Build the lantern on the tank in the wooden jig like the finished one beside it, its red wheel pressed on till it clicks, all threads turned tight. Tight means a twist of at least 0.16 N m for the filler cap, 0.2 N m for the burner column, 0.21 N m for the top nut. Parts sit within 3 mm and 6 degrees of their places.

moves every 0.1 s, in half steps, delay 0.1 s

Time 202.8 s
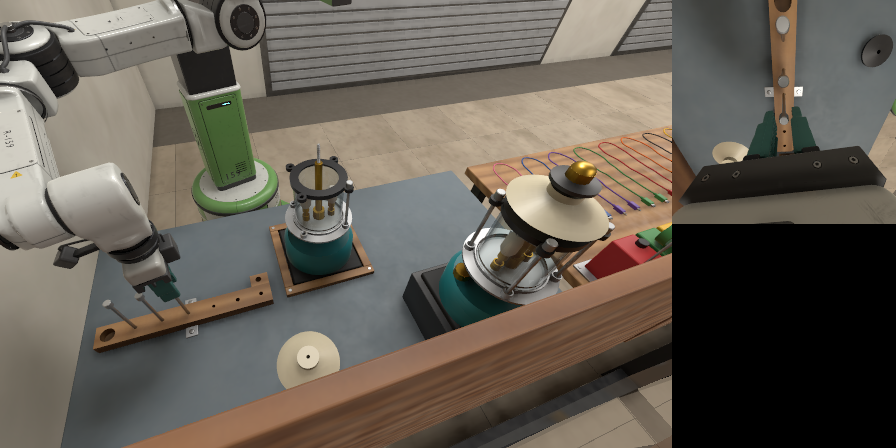C548 R430631322500600503452498588023e379557384

hold
R500500500500500500495
hold
R500498500500500500496
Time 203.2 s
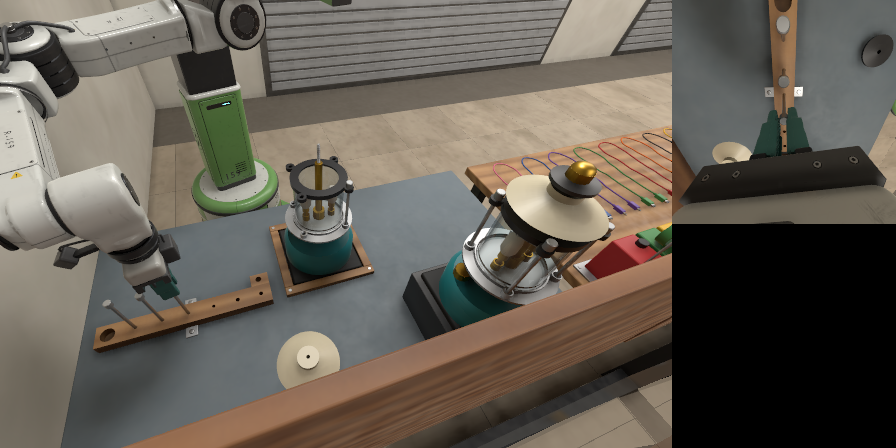C548 R430631322500600503452498588013e379557384

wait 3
R500500500500500500497
hold
hold
R500486500500500500497
R500468500
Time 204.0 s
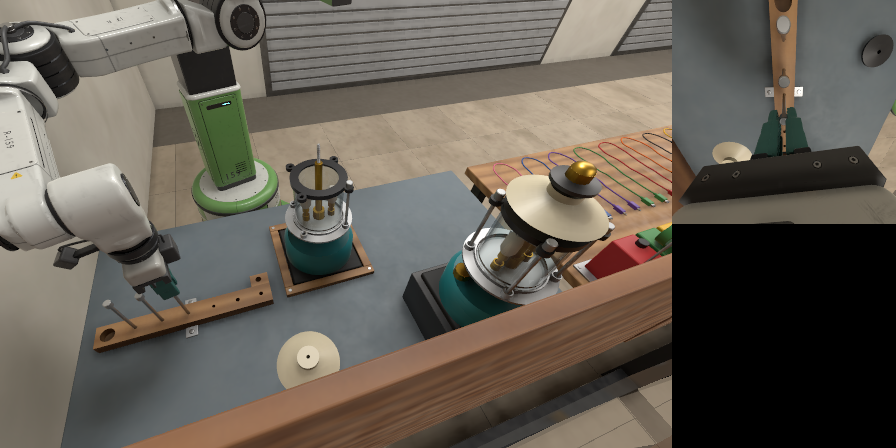C548 R430630322500600503452498588012e379557384

R502442501e496474505
R509422504e499464502
R527406513
R548400525
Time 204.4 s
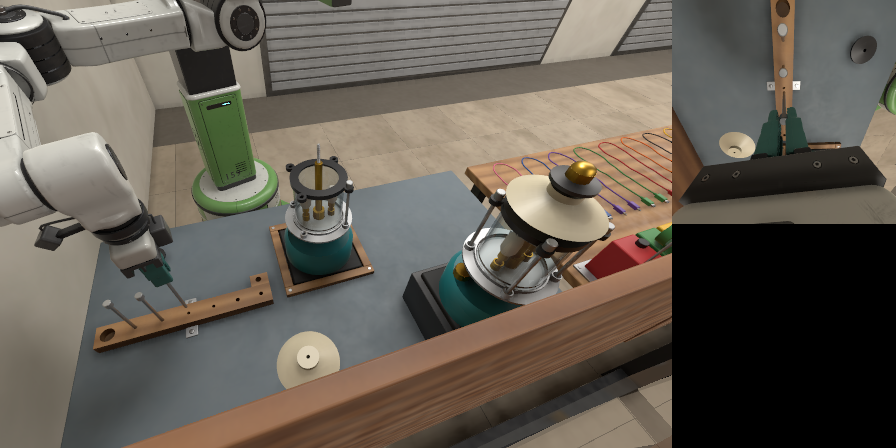C548 R432615323500600503452498588012e379549384

R569406537
R578414545498500499500
R582418547
R584420548
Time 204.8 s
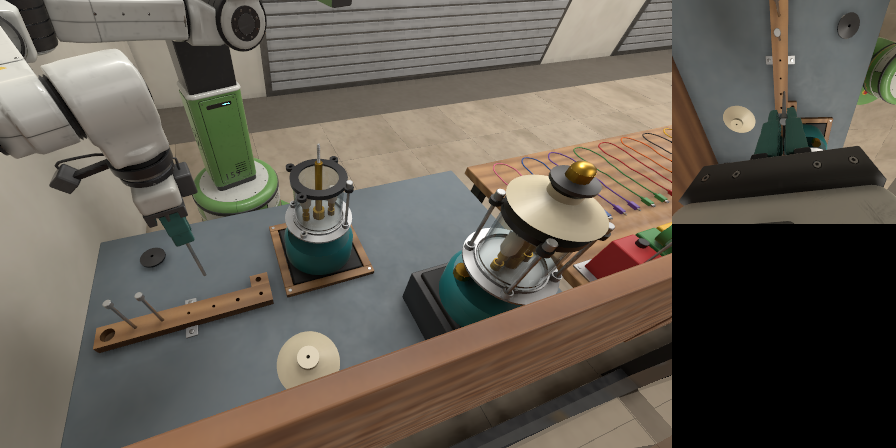C548 R448596332500600501452499588012e383538382

R585420546500500500500
R585420546
R583418545
R582420547500500500500e552452478
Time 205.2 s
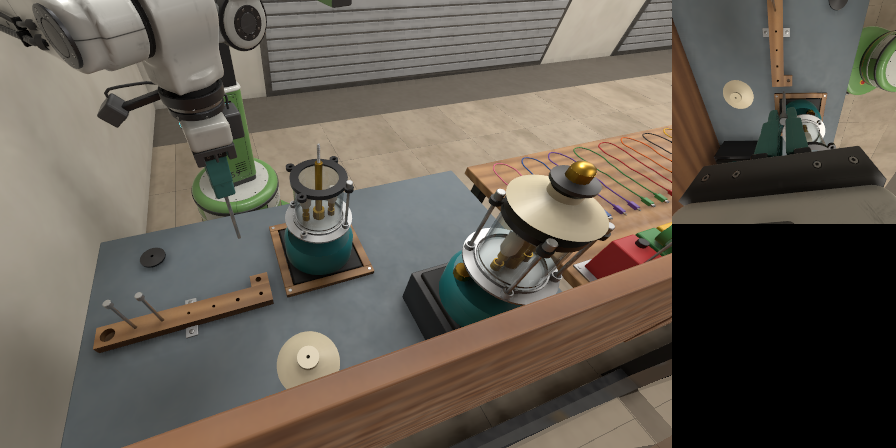C548 R465580341500600501452499588012e392526378

R582422547e553452481
R579424543498500499500e557452482
R570434539
R560450532
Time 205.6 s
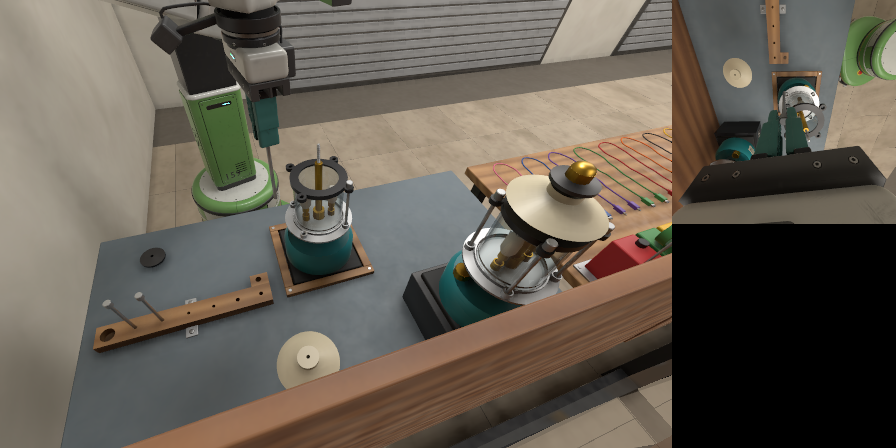C548 R482564350500600500452500588012e403516374

R544484525e537498482
R532510517500500500500e525528474
R515524509e512532479
R506522505e505518489
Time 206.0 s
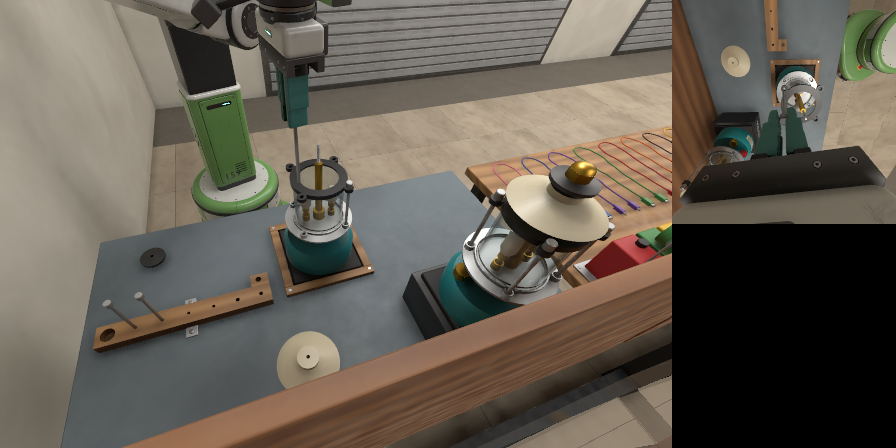C548 R489564354500600500452500588012e409519370

Re500508496
R500506500
hold
hold
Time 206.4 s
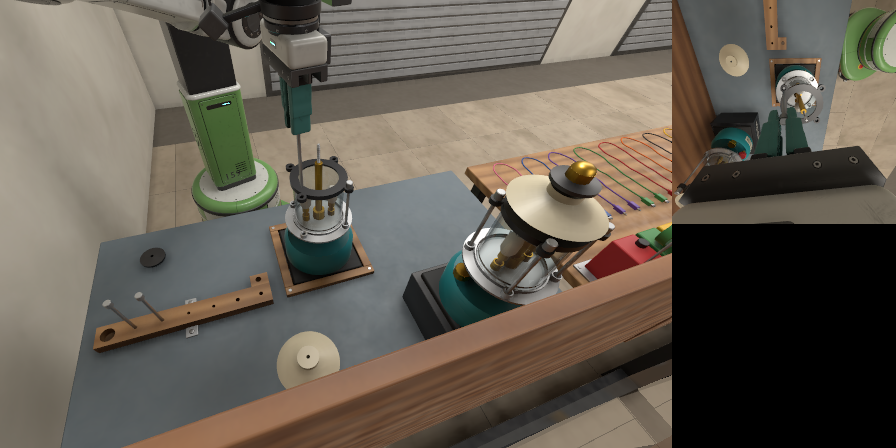C548 R489566355500600500452500588012e409520370

R500498500
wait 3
R500510500
R497522501499500502500
R497528501
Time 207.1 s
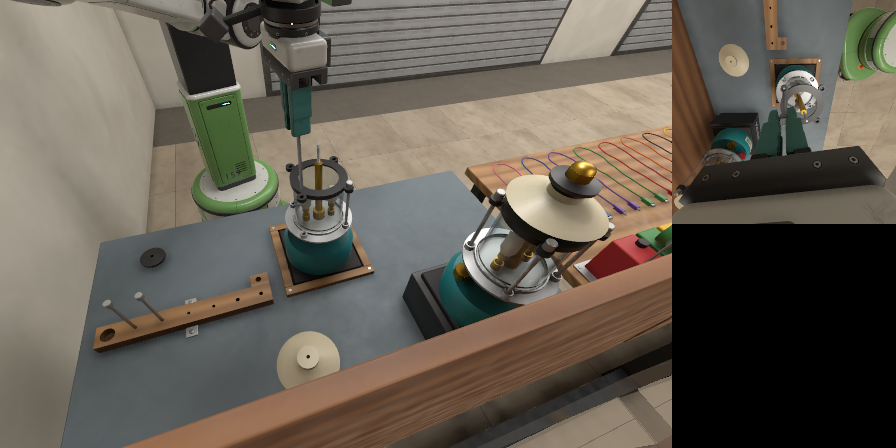C548 R489568355500600500452500588012e409521370

R500526500
R500528500
R500534500
R500550500
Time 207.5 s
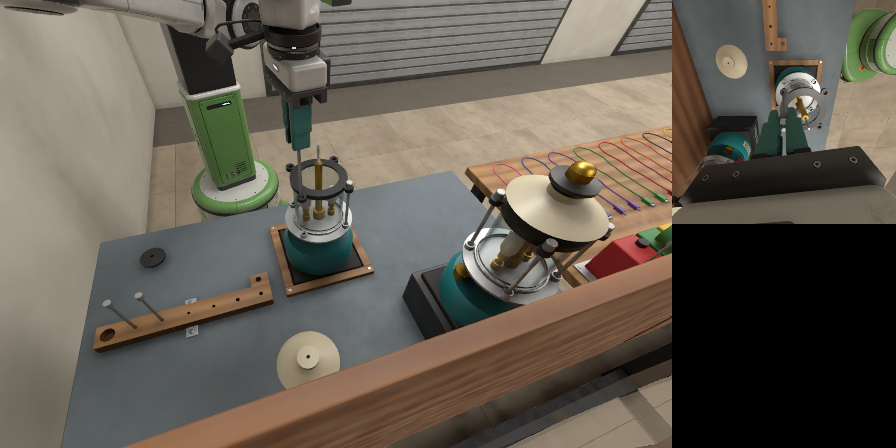C548 R489574354499600500452500588012e408524369

R500566500
R500576500
R499574502
R500562500
